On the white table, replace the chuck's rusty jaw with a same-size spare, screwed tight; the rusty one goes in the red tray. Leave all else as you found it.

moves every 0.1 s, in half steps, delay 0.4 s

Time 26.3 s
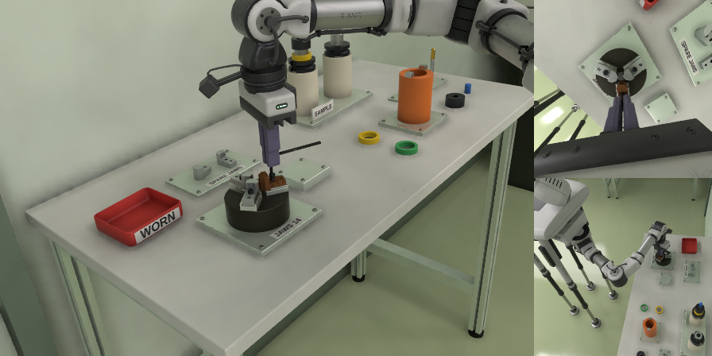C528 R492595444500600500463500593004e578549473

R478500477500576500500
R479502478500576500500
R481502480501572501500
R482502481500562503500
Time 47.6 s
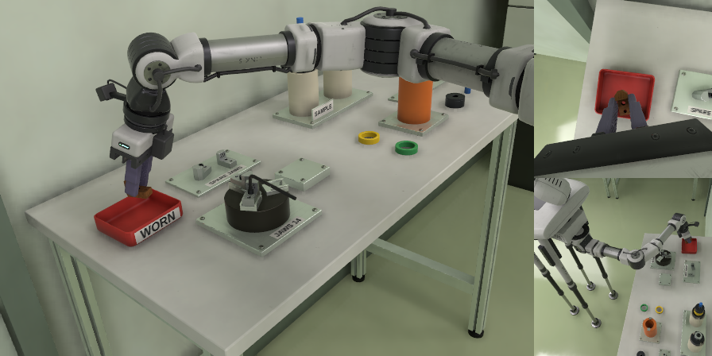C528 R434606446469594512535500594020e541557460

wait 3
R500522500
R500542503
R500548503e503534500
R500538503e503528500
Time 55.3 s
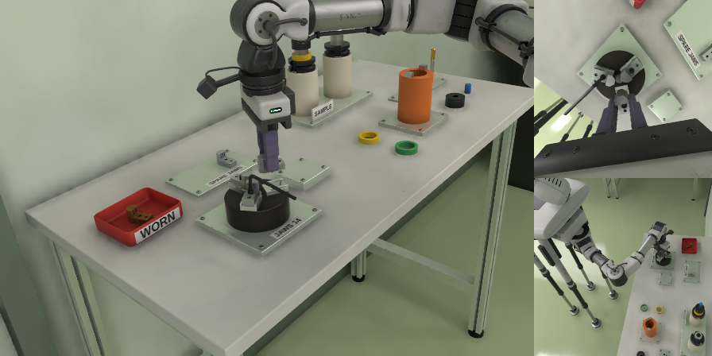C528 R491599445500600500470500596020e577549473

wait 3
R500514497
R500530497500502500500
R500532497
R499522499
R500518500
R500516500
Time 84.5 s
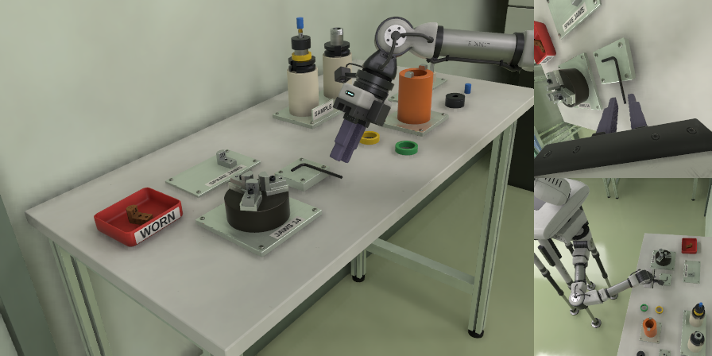C528 R523609471456587477560548564026e635571460

R519436485537506480533
R517446488532506483500
R512460492522504488500
R510470495515504492500
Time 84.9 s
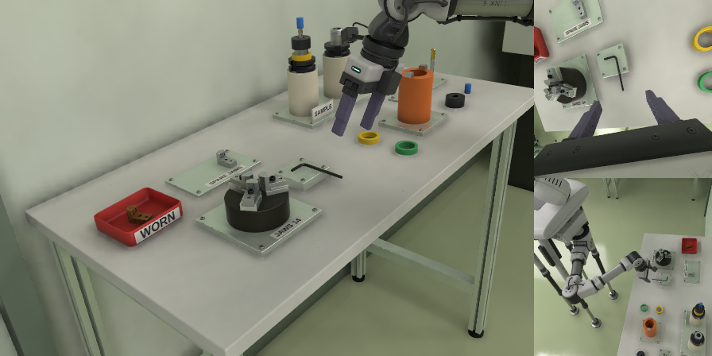C528 R528594468468595504568519571084e637552460

R506484497510502495500
hold
hold
hold
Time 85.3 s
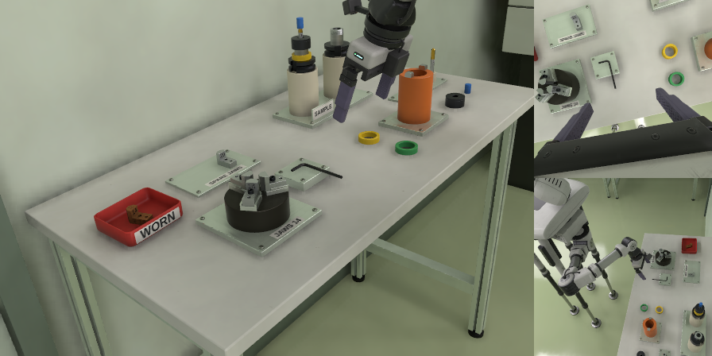C528 R532584466479594525571497570110e635535458

hold
hold
hold
hold
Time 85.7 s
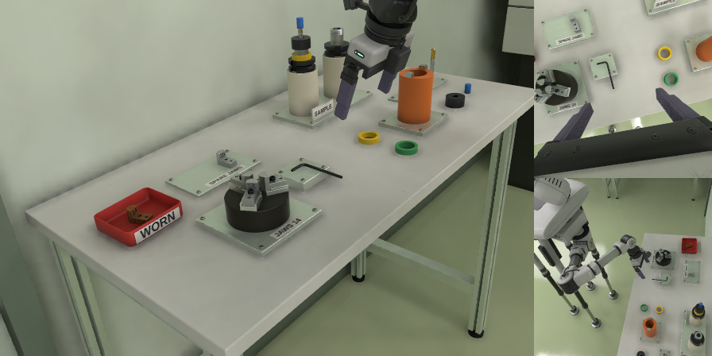C528 R532583466480594529572494569110e634532458

hold
hold
hold
hold
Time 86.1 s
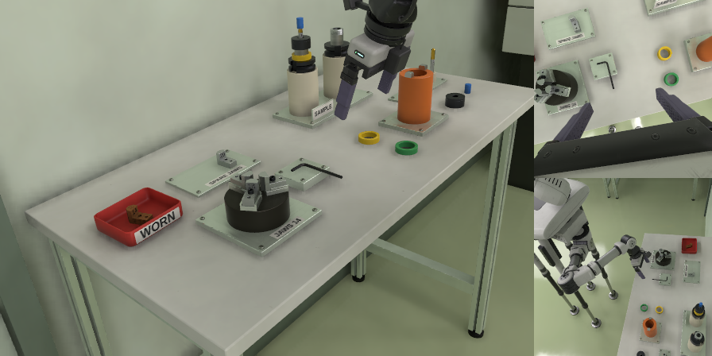C528 R532583466480594528572494569110e634532458

hold
hold
hold
hold
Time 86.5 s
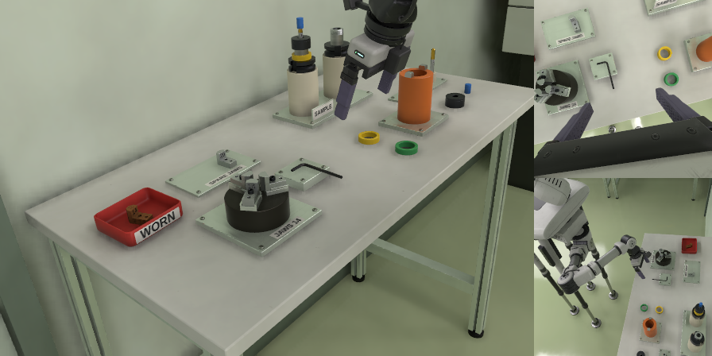C528 R532583466480594528572494569110e634532458

done
